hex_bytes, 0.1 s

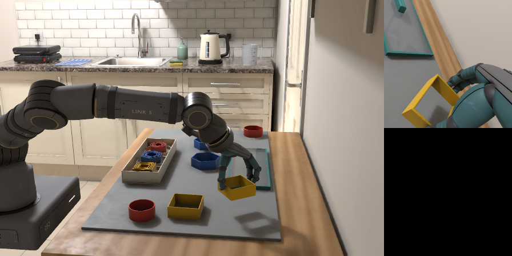R 100 406 917, 0 100 0, 91 0 41, 61, tips 12 2 104, 18 75 105, 3 76 105. Base. Camera 487, 0 28 96, 100 1 0

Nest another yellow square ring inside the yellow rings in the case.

9167AE7F67FE7FA7186D6800800800800800800800800800800800800
